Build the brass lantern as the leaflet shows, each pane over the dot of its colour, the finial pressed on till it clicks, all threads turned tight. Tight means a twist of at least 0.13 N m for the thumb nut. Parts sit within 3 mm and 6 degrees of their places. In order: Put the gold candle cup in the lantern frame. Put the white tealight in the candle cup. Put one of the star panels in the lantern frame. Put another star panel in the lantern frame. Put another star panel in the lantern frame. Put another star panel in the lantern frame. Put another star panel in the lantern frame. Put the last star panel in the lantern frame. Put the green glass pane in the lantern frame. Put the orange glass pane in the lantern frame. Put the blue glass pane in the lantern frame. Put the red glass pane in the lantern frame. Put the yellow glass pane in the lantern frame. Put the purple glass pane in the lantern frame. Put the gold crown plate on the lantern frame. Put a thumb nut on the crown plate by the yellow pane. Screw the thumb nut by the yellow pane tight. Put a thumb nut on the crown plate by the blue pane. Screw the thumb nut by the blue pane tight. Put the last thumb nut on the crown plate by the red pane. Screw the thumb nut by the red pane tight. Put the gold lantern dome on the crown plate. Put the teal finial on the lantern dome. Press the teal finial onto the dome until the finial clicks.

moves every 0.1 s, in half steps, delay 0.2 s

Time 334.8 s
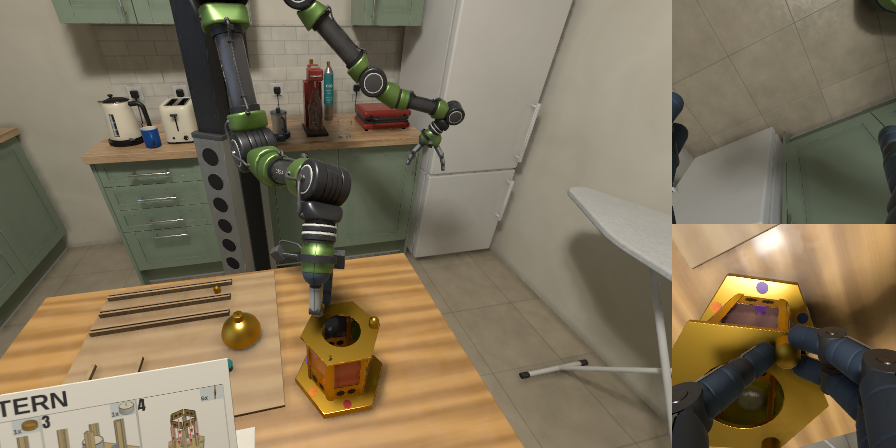C533 R493615357501600501529499596008t500487644i512511645m488512646e450570444 L599632575500600500405500531126t500575645i512426647m488426647e534548571

R496496504498648502500
R496496504500640502500t500508497i500495498m500494498
R496496502500606502500t500503499i500498499m500498499
R498496502500556502500t500499500i500501500m500501500
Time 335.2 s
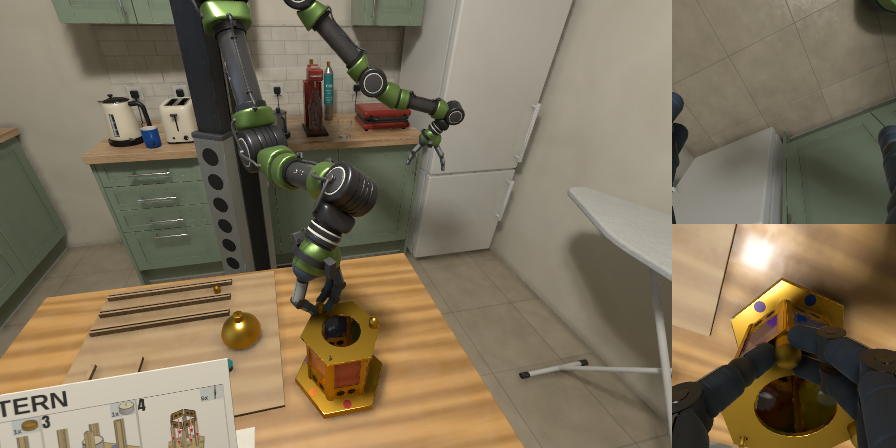C533 R493615357501600500589499547008t500487644i512511646m488512646e457565435 L599632575500600500405500531126t500575645i512426647m488426647e534548571

R498498500500484502500t500498500i500502500m500502500
R498498500500422500500t500497500i500503500m500503500
R498498500500378500500i500503500
R500498500500360500500
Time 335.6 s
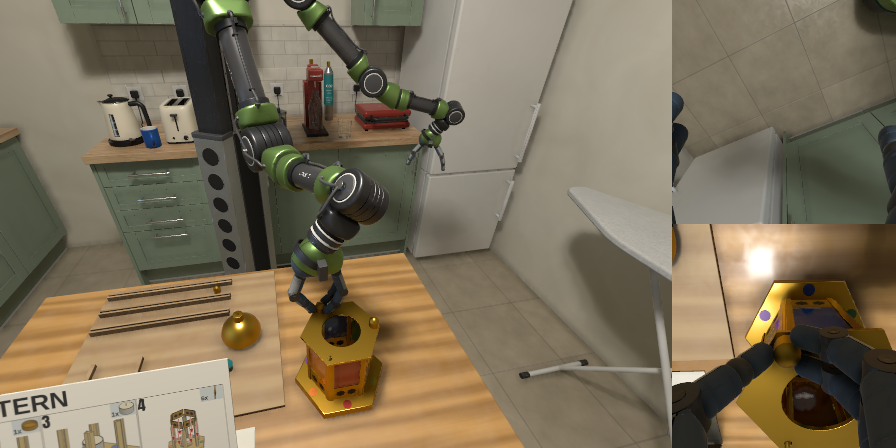C533 R493615357500600500595500531012t500484645i512513646m488514646e459564432 L599632575500600500405500531126t500575645i512426647m488426647e534548571

R500498500500354502500
R500498498498352500500t500502501i500497501m500497501
R498498498498352500500t500503501
R498498498496360498500t500498500i500496500m500496500
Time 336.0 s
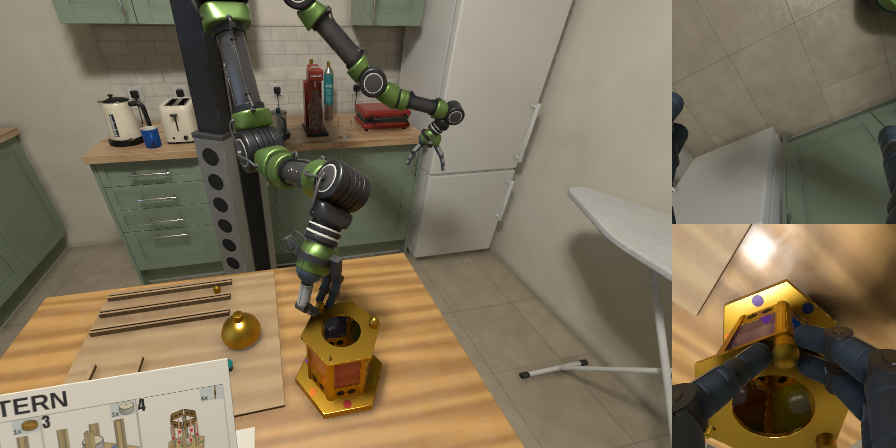C533 R494615357500600502539499592016t500483645i512515646m488516646e451569443 L599632576500600500405500531126t500575645i512426647m488426647e534548571

R500500500496400498500t500501499i500499499m500499499
R500500500496452498500t500506497i500497498m500497498
R498498500498524500500t500511496i500493497m500493497
R496498500500582500500t500508498i500494498m500495498
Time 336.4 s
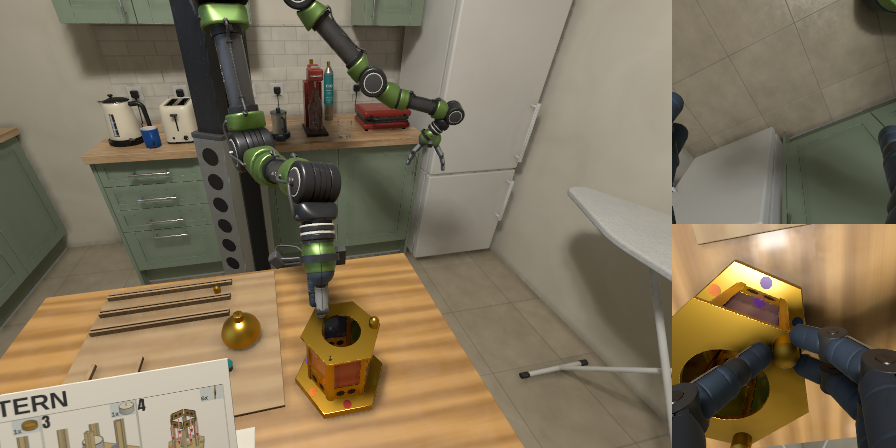C533 R494615357500600500479500598012t500484645i512513646m488513646e446571447 L599632576500600500405500531126t500575645i512426647m488426647e534548571

R496498500500620500500
R494498502500638500500t500507498m500495498
R494498502498644500500t500508497i500494498m500494498
R496498502498646502500
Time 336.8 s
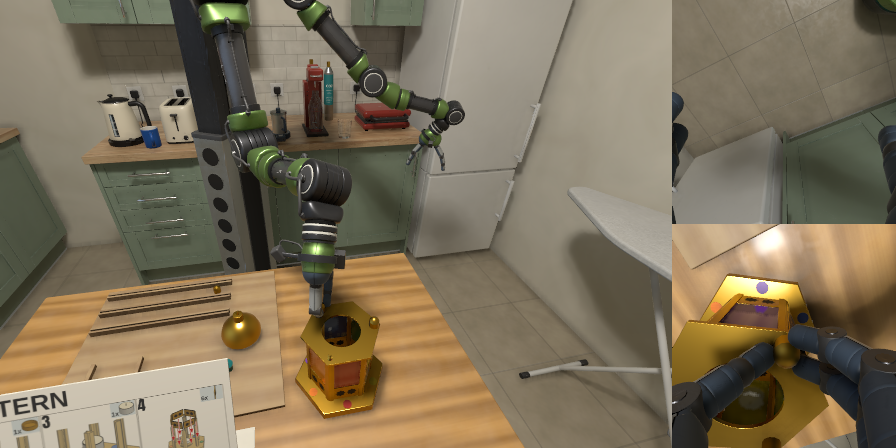C533 R494615357500600501521499598009t500486644i512511646m488512646e448570446 L599632575500600500405500531126t500575645i512426647m488426647e534548571

R496498502500646502500t500509496i500494497m500493497
R496496504500638502500t500507497i500495498m500494498
R496496502500604502500t500502499i500498499m500498499
R496496502500554502500t500499500i500501500m500501500
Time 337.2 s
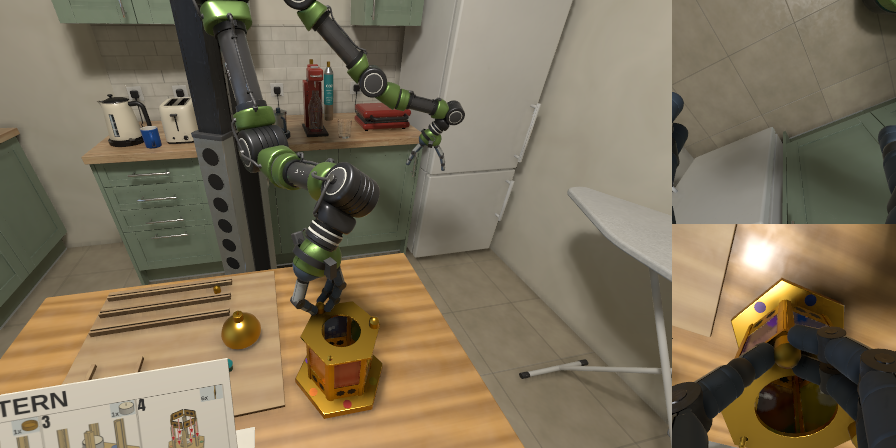C533 R493615357501600500589499546009t500486644i512511646m488512646e458565435 L599632575500600500405500531126t500575645i512426647m488426647e534548571

R498496500500482500500t500497500i500502500m500502500
R498498500500420500500t500496500i500503500m500503500
R500498500500378500500i500503500
R498498500500360500500t500499500
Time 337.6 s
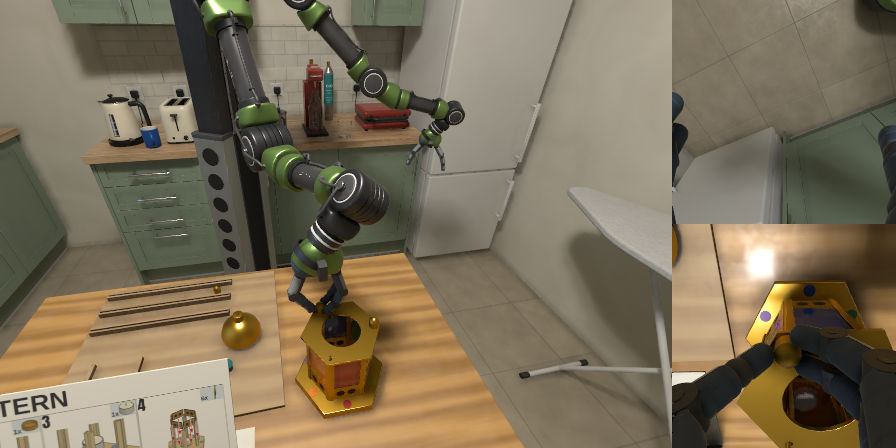C533 R493615357500600500593500538014t500483644i512513646m488515646e458564434 L599632575500600500405500531126t500575645i512426647m488426647e534548571

R500498500498354500500i500503500m500502500
R500498498498352500500t500501502i500497501m500497501
R500498500498352500500t500502502
R498498498498360498500t500503501m500496500
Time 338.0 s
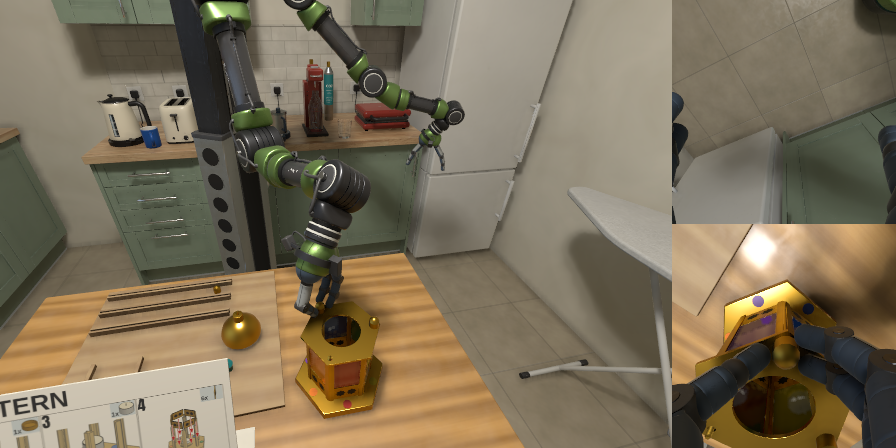C533 R494615357500600501539499592017t500482645i512516646m488517646e451569443 L599632576500600500405500531126t500575645i512426647m488426647e534548571

R498500498498400498500t500505500i500496500m500495500
R498500498498452498500t500504498i500497499m500497499
R498500500498524500500t500508496i500493497m500493497
R498500502500582500500t500512494i500491495m500490495
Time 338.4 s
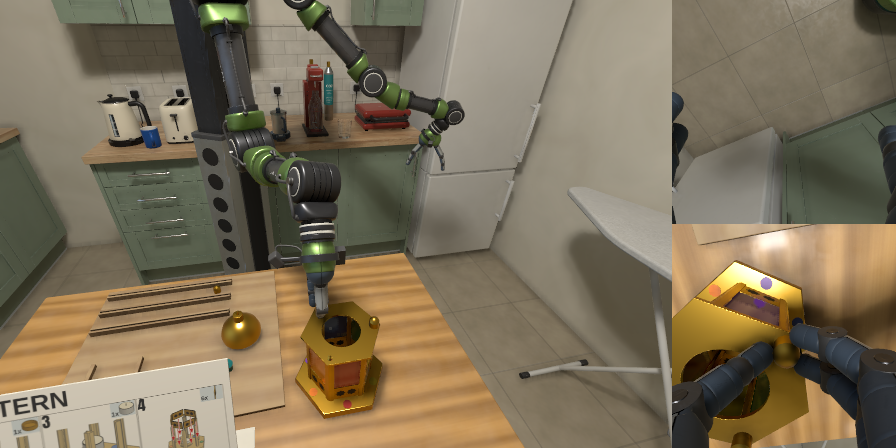C533 R494615357500600501479499598011t500485646i512512647m488513647e446571447 L599632576500600500405500531126t500575645i512426647m488426647e534548571

R496498502500620500500i500492496
R496498502498638500500m500490496
R496498502498646500500t500511496i500494498
R496498502498648502500
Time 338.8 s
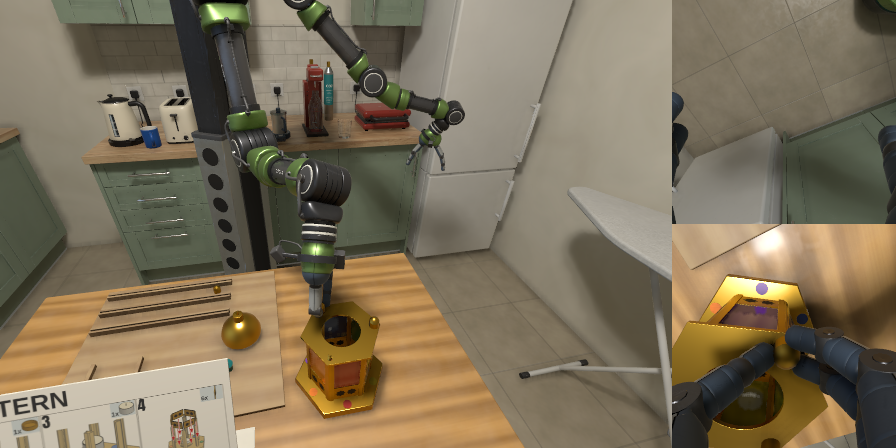C533 R493615357500600501520499598008t500486644i512510645m488512646e448570446 L599632575500600500405500531126t500575645i512426647m488426647e534548571

R498496502498648502500
R498496502500642502500t500508497i500497499m500491497
R500496500500606502500t500502499i500501500m500496499
R500498498500564502500t500499500i500505501m500499500
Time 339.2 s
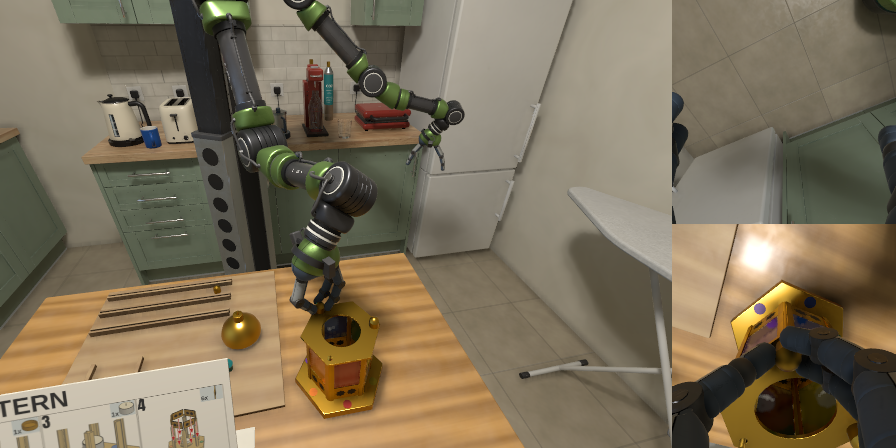C533 R493615357501600500588499547006t500487644i512505644m488515646e457565435 L599632576500600500405500531126t500575645i512426647m488426647e534548571

R500498496500530502500t500497500i500507501m500500499
R500498496500512502500t500496500i500508502m500501500
Ri500508502m500502500
Rt500499500i500508502
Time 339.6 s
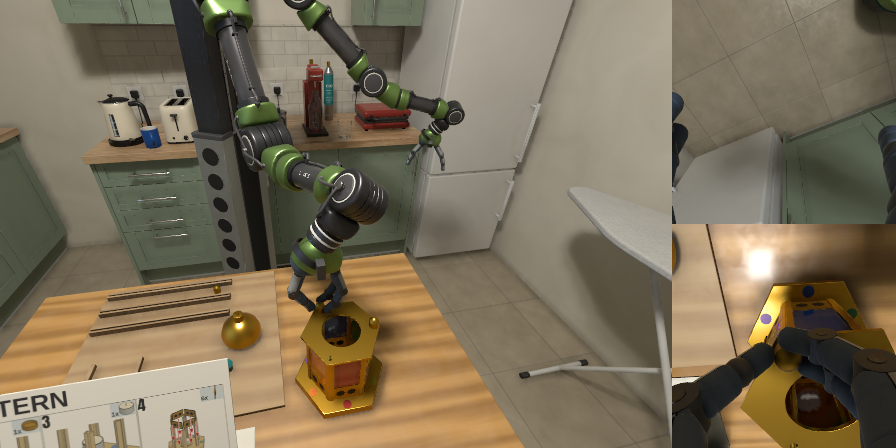C533 R493615358500600500598500521010t500484644i512506644m488516646e460563432 L599632576500600500405500531126t500575645i512426647m488426647e534548571

Ri500509502
Ri500507501
R498498498500482500500
R498498500500448500500i500500499
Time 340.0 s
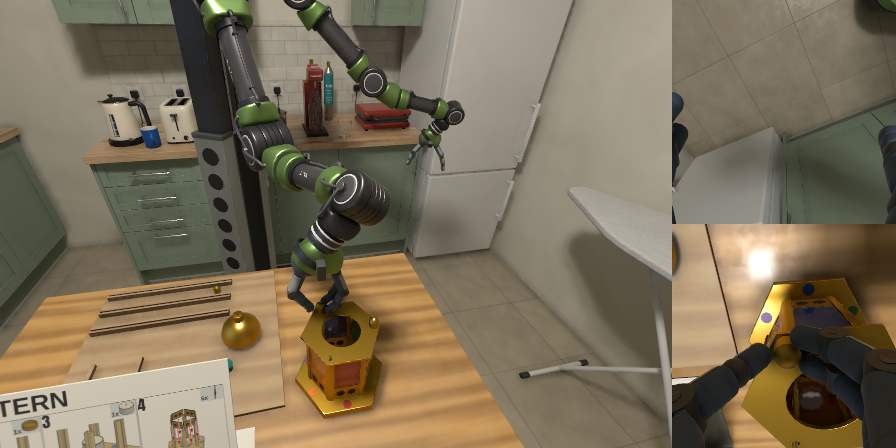C533 R493615357500600500598500520016t500483644i512514646m488517646e460563431 L599632576500600500405500531126t500575645i512426647m488426647e534548571

R498498500500418500500i500500499
R498498500500398500500i500499500
R498498500500390500500
R498498500498388500500
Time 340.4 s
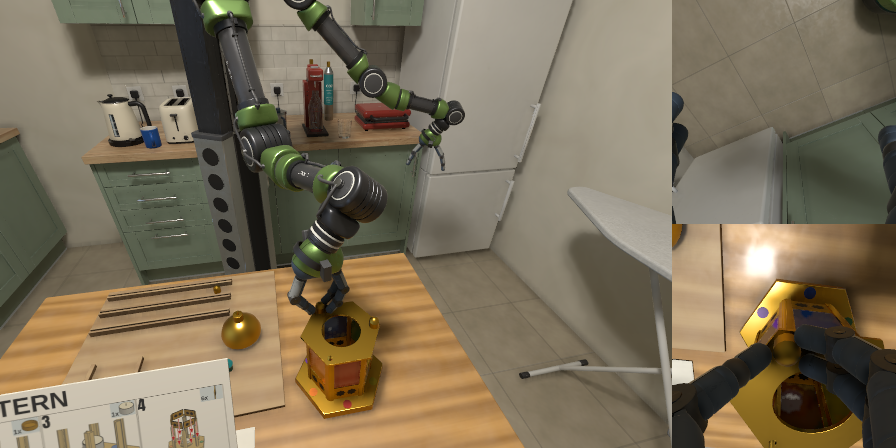C533 R493615357500600501589500546017t500483644i512516645m488517646e458564434 L599632575500600500405500531126t500575645i512426647m488426647e534548571

R498498500498406500500t500502501i500498501m500496500
R498498500498440500500
Rt500503501i500497501m500496500
Rt500504500i500496500m500496500
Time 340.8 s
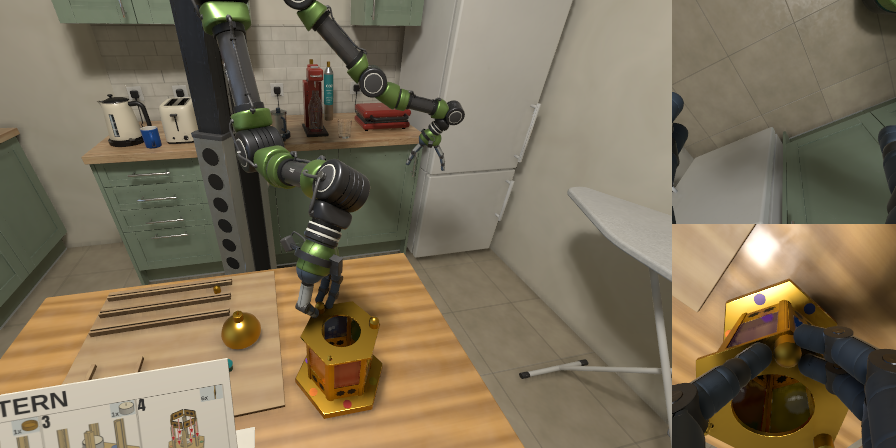C533 R493615357500600500547500588014t500484645i512515646m488515646e452569442 L599632576500600500405500531126t500575645i512426647m488426647e534548571

Rt500505500i500498500m500501500
Rt500510496i500492497m500493497
Rt500519490i500484493m500484493
Rt500524486i500479490m500479491
Rt500522487i500481491m500481492
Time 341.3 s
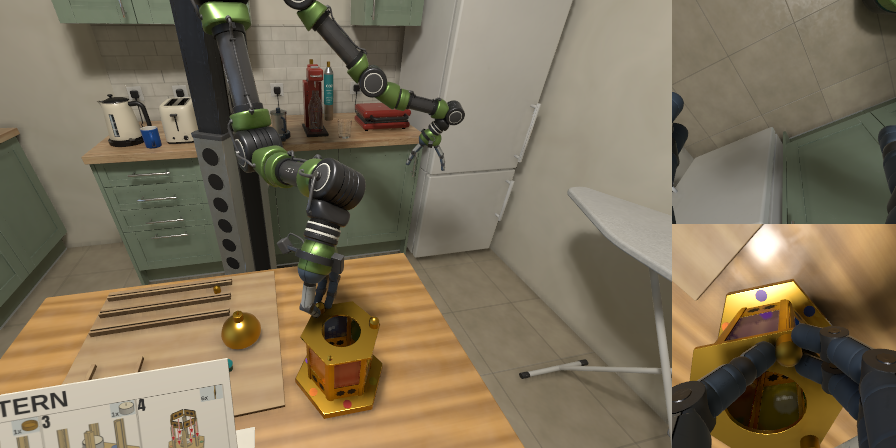C533 R493615356500600500543500590009t500487645i512513647m488513646e451569443 L599632576500600500405500531126t500575645i512426647m488426647e534548571

Rt500523487i500480491m500480491
Rt500524486i500479490
Rt500525486m500479490
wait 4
R498494502
hold
hold
R498494504500528500500
R498494504500558500500
R496494504500582500500
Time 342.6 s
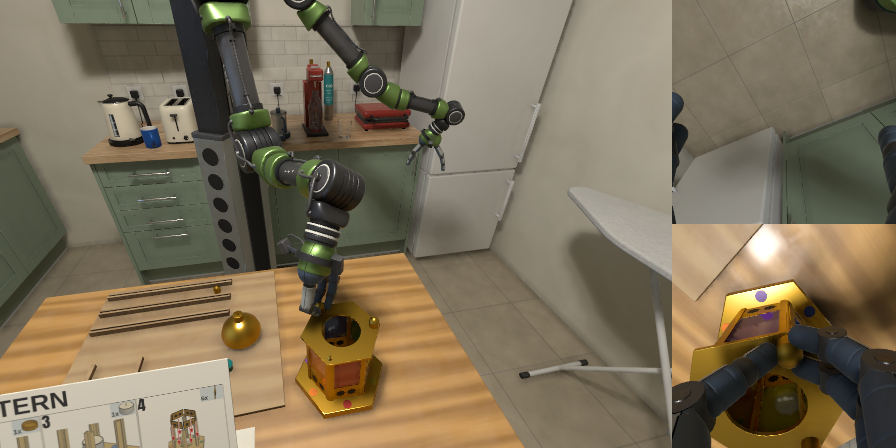C533 R493615356500600500546500589006t500488644i512511646m488512646e452569442 L599632575500600500405500531126t500575645i512426647m488426647e534548571

R498494504498592500500
R498494504498596500500
R498494504498592502500
R498494504500568502500
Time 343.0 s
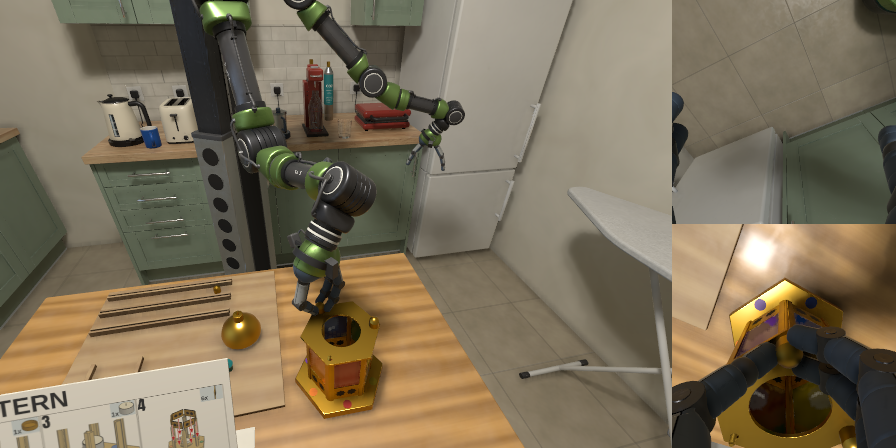C533 R493615357500600500580500560006t500488644i512511646m488512646e456566437 L599632575500600500405500531126t500575645i512426647m488426647e534548571

R498494502500540502500t500519490i500486493m500484493
Rt500507497i500496498m500493498
R498496502t500499500i500502500m500499500
R498496504t500498500i500504500m500500499
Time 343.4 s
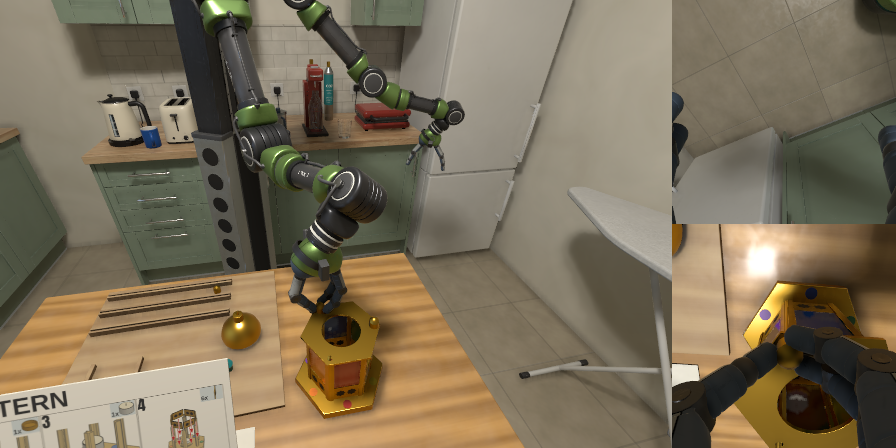C533 R493615357500600500594500534007t500488644i512509646m488514646e459564433 L599632575500600500405500531126t500575645i512426647m488426647e534548571

R498496504t500497500i500505500m500501499
Rt500497500i500505500m500502499
Rt500494500i500508500m500504500
Ri500506501m500505501
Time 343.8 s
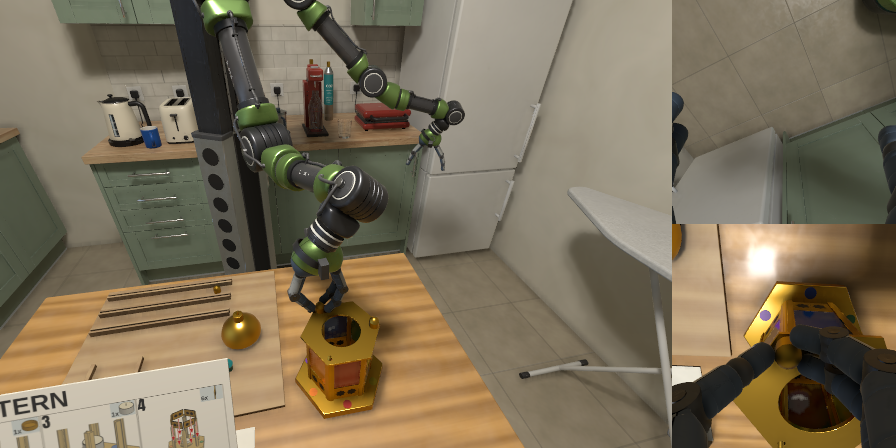C533 R493615357500600500594500533014t500484645i512514646m488516646e459564433 L599632576500600500405500531126t500575645i512426647m488426647e534548571

Rm500503501
Rt500499501
hold
hold
hold
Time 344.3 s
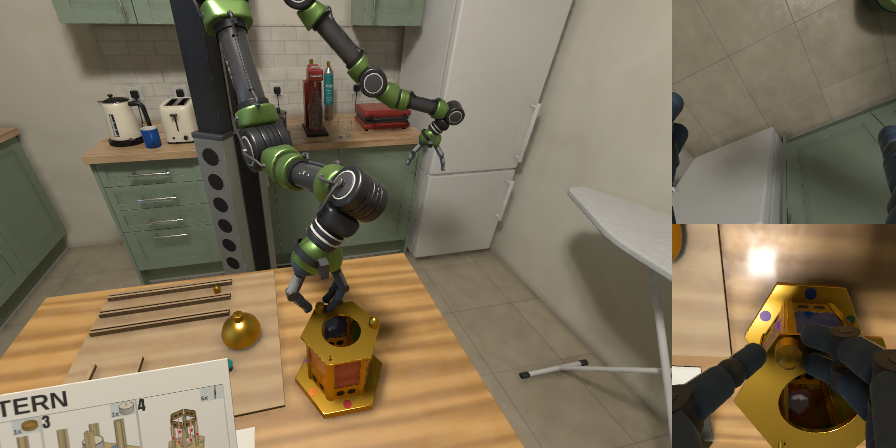C533 R493615358500600500594500533024t500479646i512520647m488520647e459564433 L599632576500600500405500531126t500575645i512426647m488426647e534548571

R498500500
hold
hold
R498500502
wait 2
R498500498500472498500
R500500496500446498500
R498500496500422500500
R498498498500418500500t500505500i500496500m500496500
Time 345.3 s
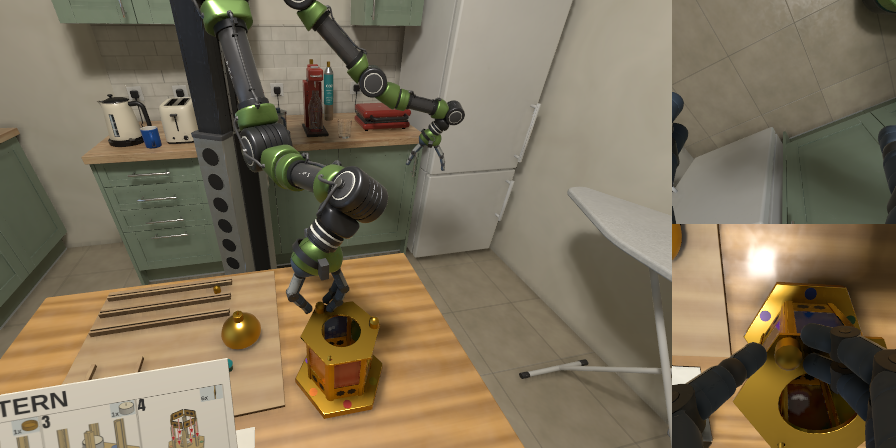C533 R493615357500600500592500539024t500479646i512520647m488520647e458565435 L599632575500600500405500531126t500575645i512426647m488426647e534548571

R498498500498438500500t500506500i500495500m500495500
Rt500501499i500495500
Ri500495500m500500499
Ri500495500
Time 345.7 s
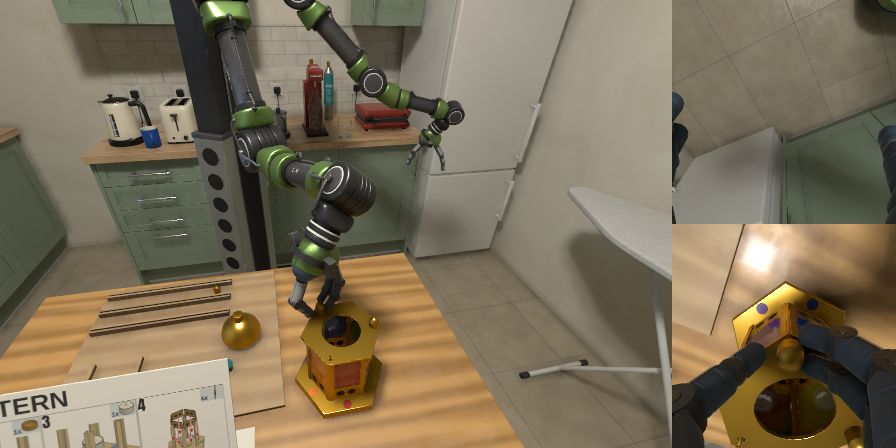C533 R492615357500600501572500569021t500480647i512517647m488518647e455567439 L599632576500600500405500532126t500575645i512426647m488426647e534548571

Rt500502499i500498500m500499500
Rt500513496i500493497m500491498
Rt500523490i500486493m500483494
Rt500531484i500481490m500476490
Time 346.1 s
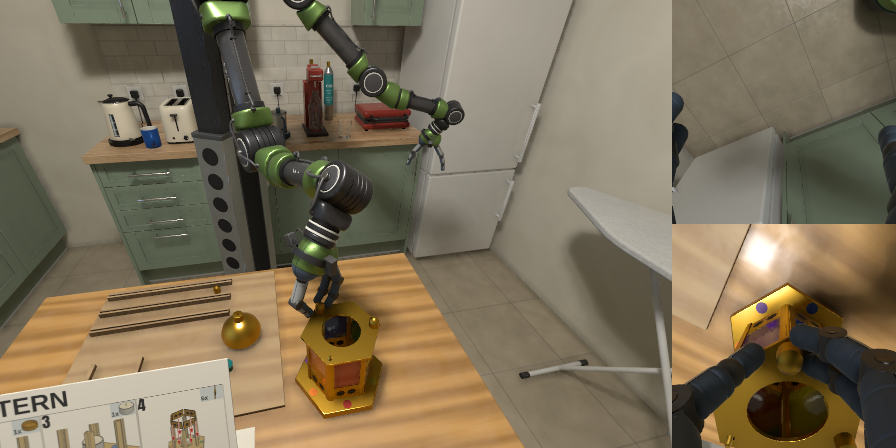C533 R492615357500600500568500573020t500478646i512512647m488519646e454568440 L599632576500600500405500531126t500575645i512426647m488426647e534548571

hold
Rt500520489i500492496m500477490
Rt500518491i500496499m500476490
hold
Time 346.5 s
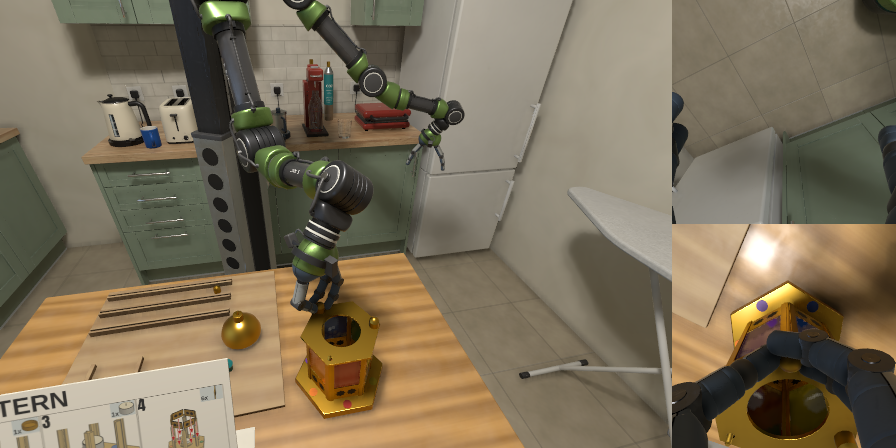C533 R492615357500600500568500574000t500490641i512496639m488516646e454568440 L599632575500600500405500531126t500575645i512426647m488426647e534548571

R504498500500500500500
Rt500519491
hold
hold
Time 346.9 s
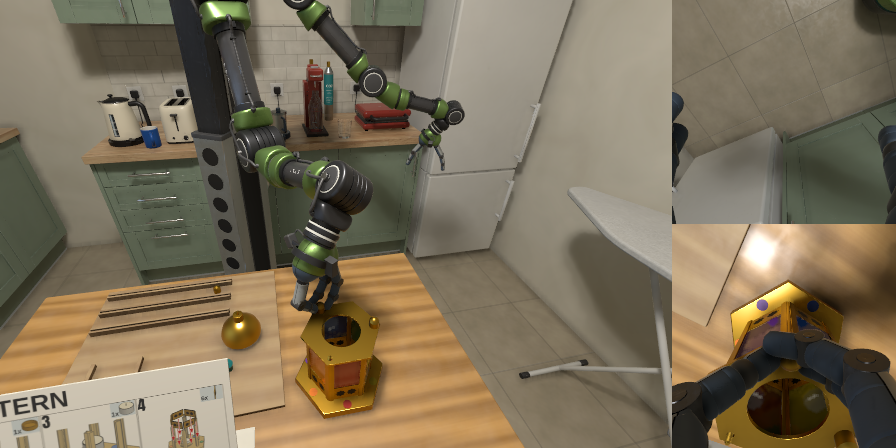C533 R492615357500600500567500574000t500490641i512496639m488516646e454568440 L599632576500600500405500531126t500575645i512426647m488426647e534548571

R504498502500528498500i500496498m500475489
R502498502500554498500
R502498502500578498500
R502498502500582500500t500520490i500496498
R502498502500564500500
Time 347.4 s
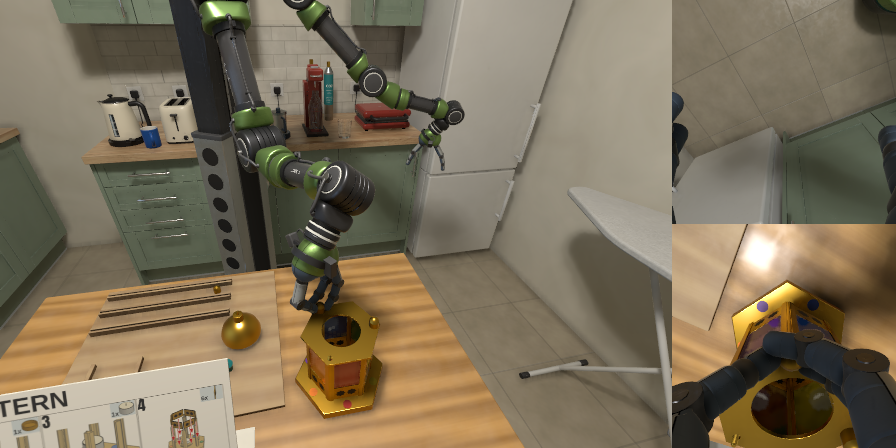C533 R492615357500600500578500563000t500490642i512495639m488516646e456566437 L599632576500600500405500531126t500575645i512426647m488426647e534548571

R502498502500540500500t500515493i500497499m500481492
R502498502500518500500t500505498i500499500m500493498
R502500504t500499500i500501500m500501500
Rt500498500i500503500m500502500
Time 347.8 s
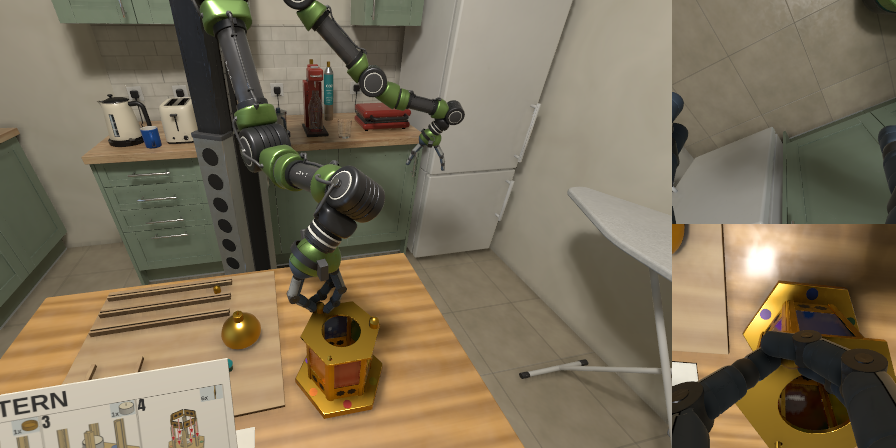C533 R492615357500600500593500536000t500490642i512494639m488516646e458564434 L599632575500600500405500531126t500575645i512426647m488426647e534548571

R500500506t500498500i500505501m500503500
Rt500497499i500506501m500504499
Rt500500499i500506502m500504500
Ri500506502m500502500
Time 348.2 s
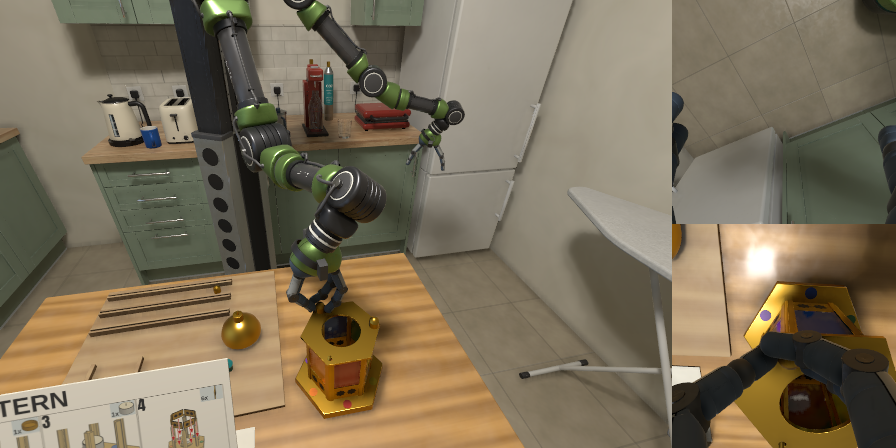C533 R493615357500600500594500534003t500487643i512495638m488518647e458564433 L599632576500600500405500531126t500575645i512426647m488426647e534548571

Rt500501500i500505502m500499500
Rt500501500i500504501
Ri500503501
R500498500500476500500i500503501
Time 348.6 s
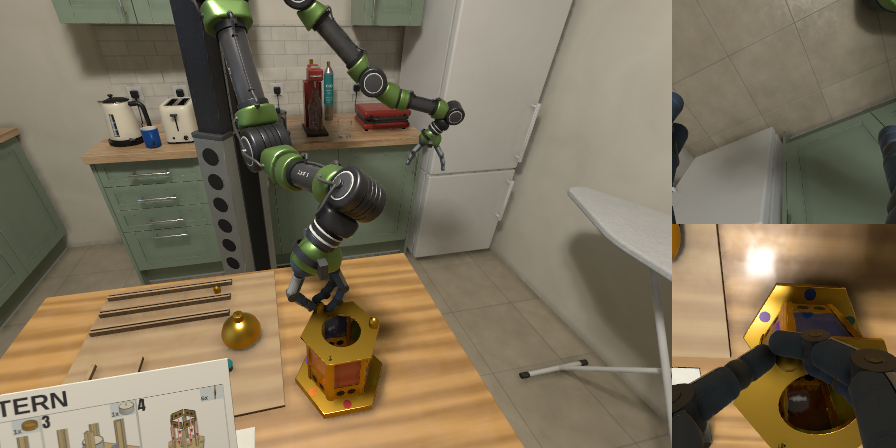C533 R493615358500600500594500533007t500486642i512500639m488520646e458564434 L599632576500600500405500531126t500575645i512426647m488426647e534548571

R502498496500434500500t500501500
R502498494498394500500
R502498494498370500500
R502498494498384500500t500494503i500509507m500496500
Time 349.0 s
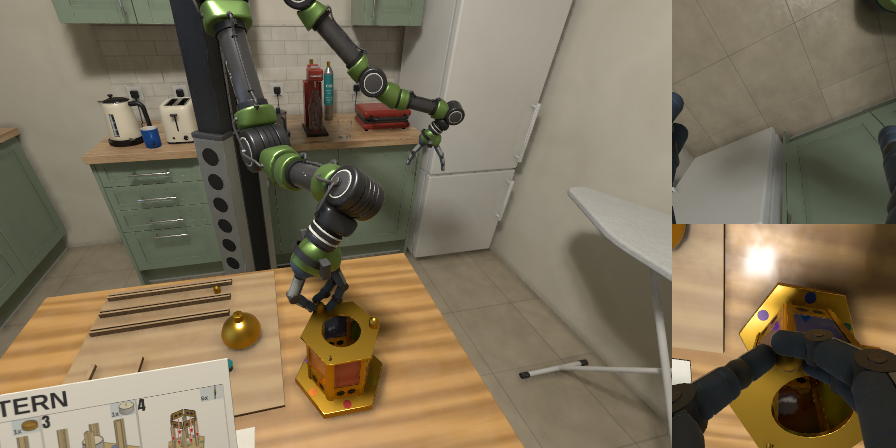C533 R493615358500600501587499550008t500486642i512501639m488520646e458565435 L599632576500600500405500531126t500575645i512426647m488426647e534548571

R502498496498422500500
R502500496t500494502i500505505m500496500
Rt500497501m500496500
Rm500496500
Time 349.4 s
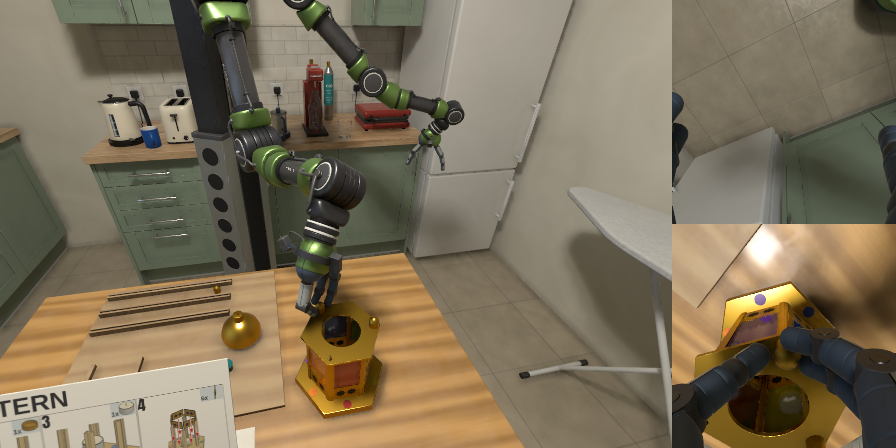C533 R493615357500600500545500589015t500480645i512507645m488516646e452569442 L599632576500600500405500531126t500575645i512426647m488426647e534548571

Rt500505499i500500501m500497499
Rt500517494i500492497m500489496
Rt500526487i500485492m500481491
Rt500523487i500484491m500480490
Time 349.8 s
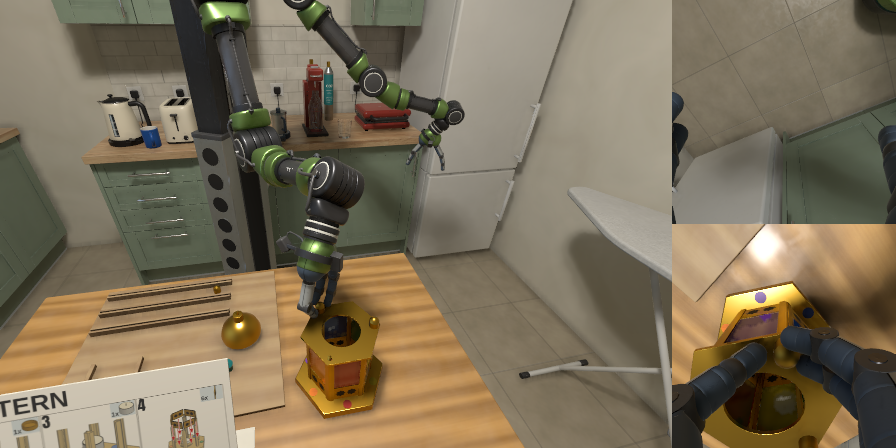C533 R493615357500600500543500590008t500484644i512505644m488514646e451569443 L599632576500600500405500531126t500575645i512426647m488426647e534548571

Rt500522489i500483492m500478490
hold
Rt500520490
Ri500488494m500477489
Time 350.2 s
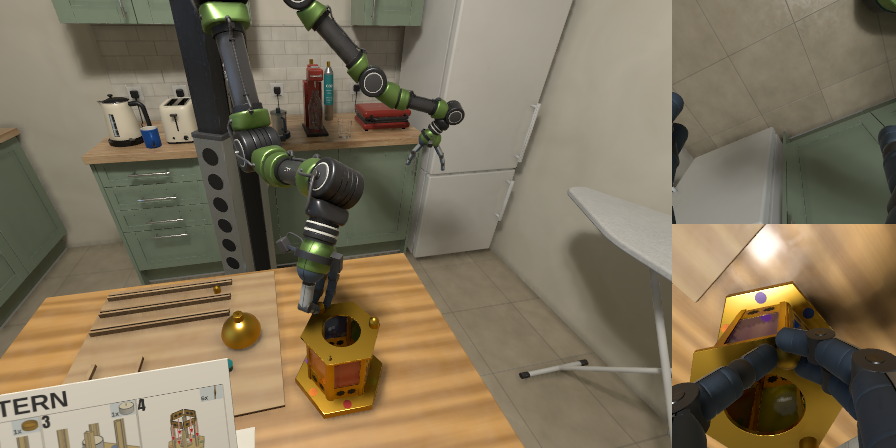C533 R493615357499600500543500590003t500488642i512501642m488514646e451569443 L599632576500600500405500531126t500575645i512426647m488426647e534548571

hold
hold
R500502502500528498500
R500502502500558498500
R500502502500584500500
